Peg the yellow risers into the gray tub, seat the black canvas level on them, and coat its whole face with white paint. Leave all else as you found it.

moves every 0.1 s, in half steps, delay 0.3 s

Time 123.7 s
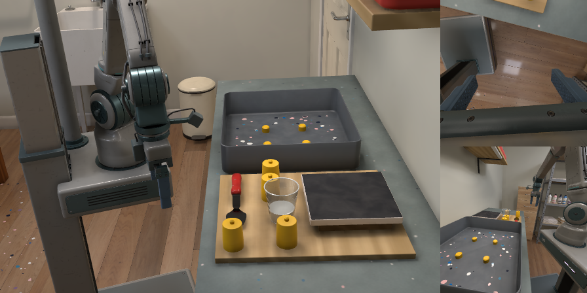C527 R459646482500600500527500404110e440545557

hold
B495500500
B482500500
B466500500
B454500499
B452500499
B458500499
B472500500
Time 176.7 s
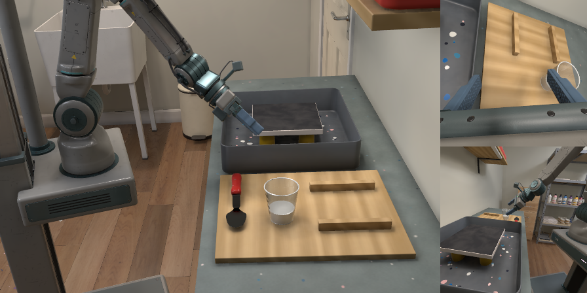C527 R516647544570564468495459409098e418543571

R498516420526528489500
R497520420525526487497
R495522421525526487500
R495522423526526489497
R498518437520522491500
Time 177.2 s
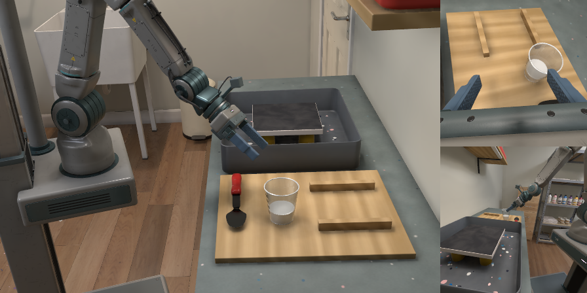C527 R515651523568564465469482407097e423545563

R497514452514518493500
R497508475509510495500
R499502492
R500500500500500500500
hold
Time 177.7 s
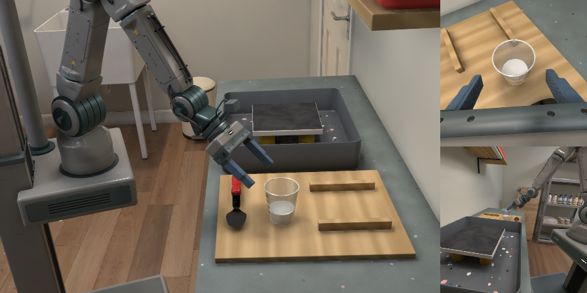C527 R514655508567564463452500413094e427547553

R502502499
R511512496
R523526492e529516475
R533542486
R538548482500500500497
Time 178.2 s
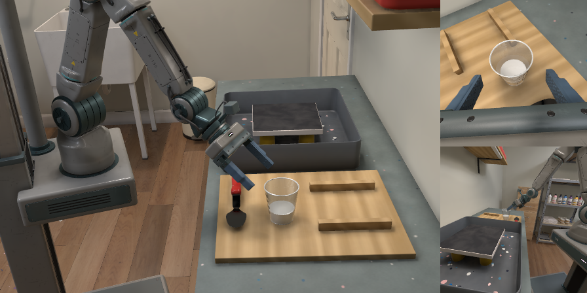C527 R514656507567564463452500413094e428548552

R538544482
R536536483500500500497
R532528482
R527524486
R514514493
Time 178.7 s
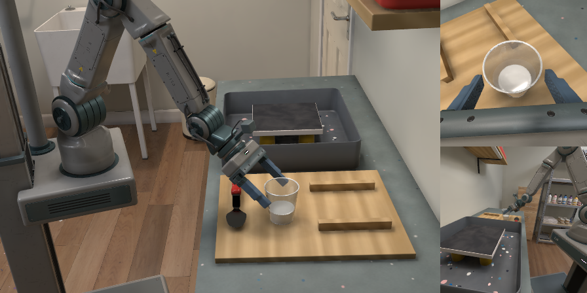C527 R524667503567564463452500412088e441556544

hold
R500500500
R500500500500500500497
hold
R498500501500500500497
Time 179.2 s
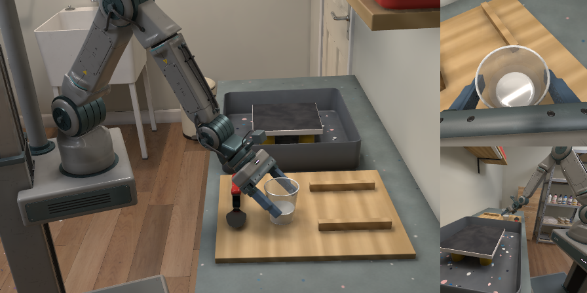C527 R528671501567564463452500412088e445559542

hold
R500500500500500500497
hold
R500500500500500500497
hold
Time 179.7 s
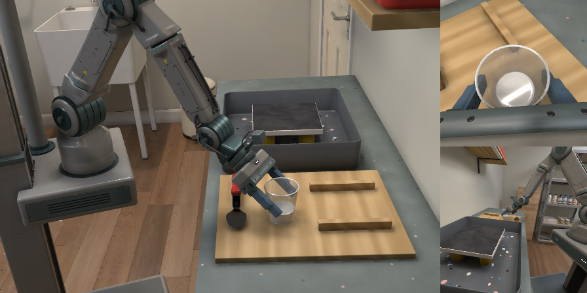C527 R528671501567564463452500412079e445559542

R500500500500500500497
hold
R500500500500500500497
hold
hold
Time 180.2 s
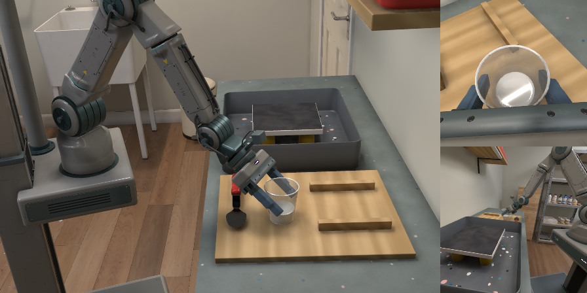C527 R528671501567564463452500412071e445559542

hold
R501478504500498500497
R502454512498496501500
R509436537491486499500
R517434564487476500500
R522438579485470499500
R522442584485468499500
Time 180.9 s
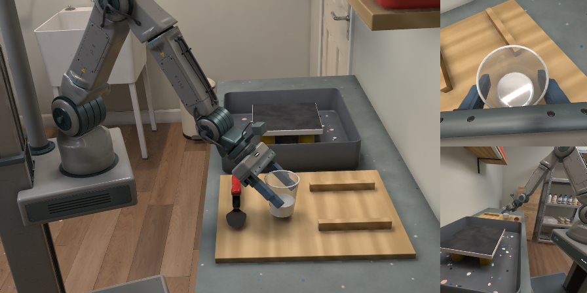C527 R528663504569563465456498410070e440555546

R523450587485466499500
R523460592485466499500
R524472596485468499500
R526480599485468499500
R526490601485468499500
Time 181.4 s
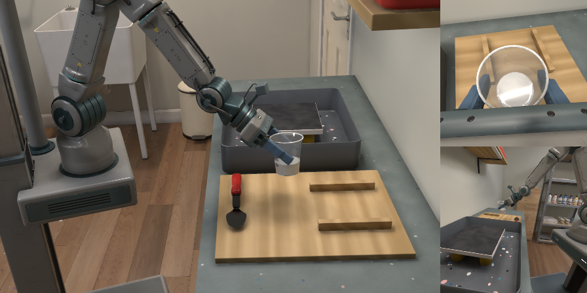C527 R535649527577559478484485403069e432549556

R524496602485468499500
R524498602485468501500
R523498604485466501500
R523500604485466499500
R523500604485468499500
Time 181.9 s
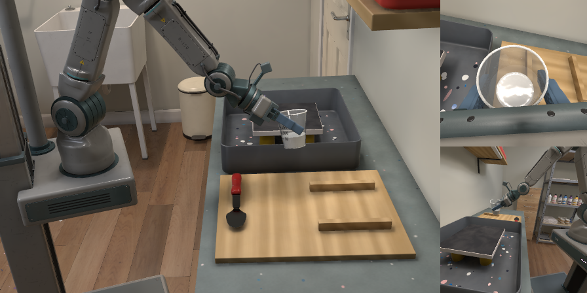C527 R542646554582557493513471405069e434548563

R523500604485468499500
R522500603485468499500
R522500603485468499500
R521500599485468499500
R517498583487474500500
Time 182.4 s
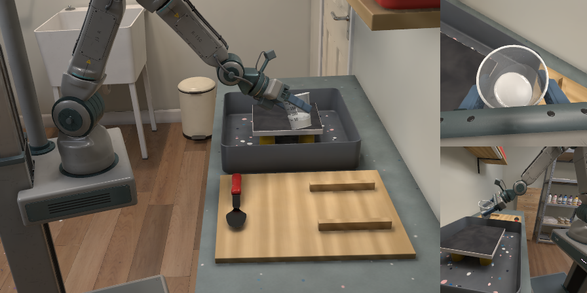C527 R548646582581557510540458419069e439550569

R513500559492480501500
R507500531
R501500508499496498500
R498498501
R499498498500500500500
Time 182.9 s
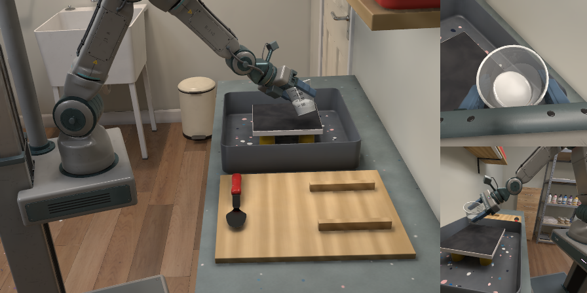C527 R553646600578559521555451433069e443552573

hold
R500500500
hold
hold
R500500500495496498500
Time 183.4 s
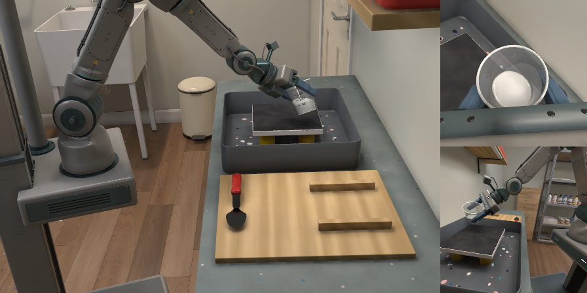C527 R552646601578559521555450433069e443552573

R503502501489492493500
R503504503481486488500
R503504503476482485500e506504511
R503504503473480484500
R505504502471480485500
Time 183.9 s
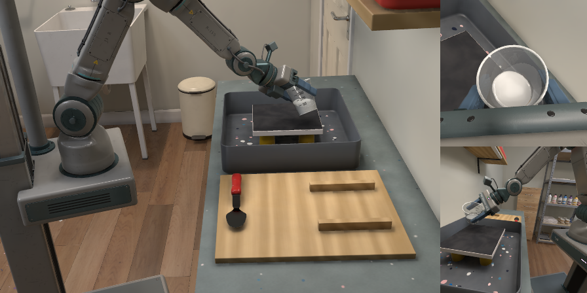C527 R553647601580557521557443441069e444553575

R506504506470480483500
R505502507470480483500
R501500504470482483500
R499500504471482485500
R500502506474484486500
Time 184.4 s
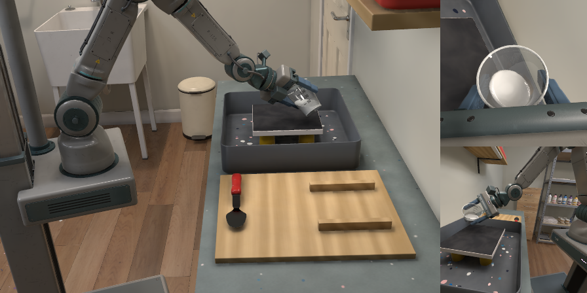C527 R554648602583551522555422470069e446554579

R501500504478486487500
R499498504479488489500
R498498505479490490500
R498498505481490490500
R499498504481490490500
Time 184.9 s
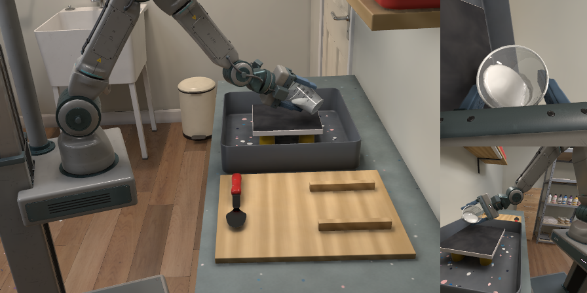C527 R554648603586546523547412497070e446555584

R499498504481490490500
R498498505481490488500
R498496505481490488500
R498496505481490488500
R496496506481490488500
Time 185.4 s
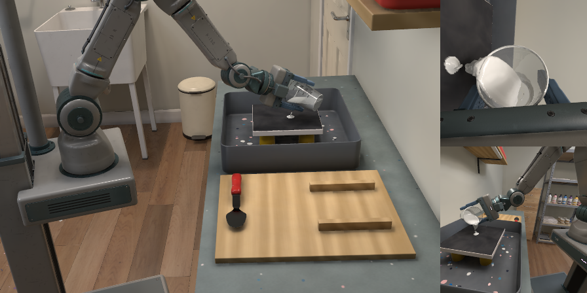C527 R554648605588541523538409517070e446556587

R496496506481492488500
R496498506481492488500
R495498504481492488500
R495496504479492489500
R495496504479492489500
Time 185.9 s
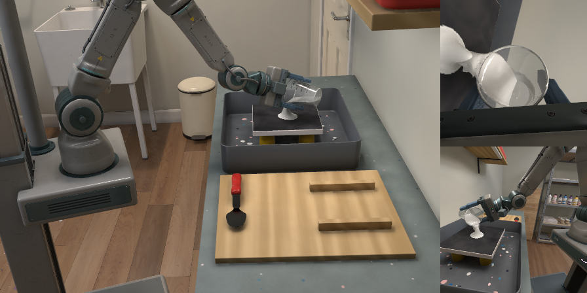C527 R553647606590536524526411537069e446556591

R496496506481492488500e500502506
R495498504481492488500
R495498504479492489500
R496498506479494490500
R496498506479494490500
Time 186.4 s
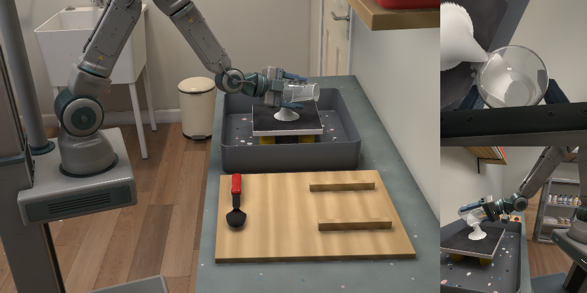C527 R552646608592531525513417555069e446557594

R495498504478494491500
R495498504478494491500
R495498504478494491500
R495498504480494492500
R494498502483494494500
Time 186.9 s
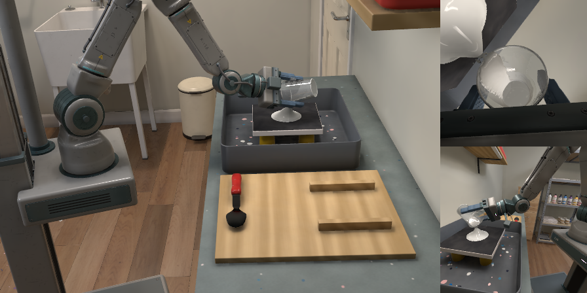C527 R551645609593528524502429571069e445557598

R496498501490496495500
hold
hold
R500500500500500500500
hold
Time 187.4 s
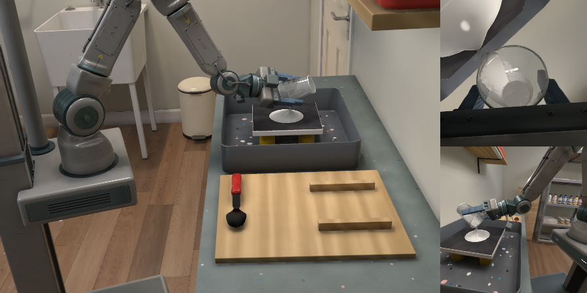C527 R550645610593526525496439579069e444558600

hold
hold
hold
hold
hold
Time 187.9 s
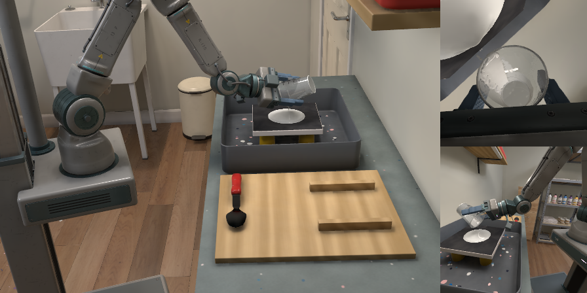C527 R550645610593526525496439579069e445558600

hold
hold
hold
hold
R502500499508502504500
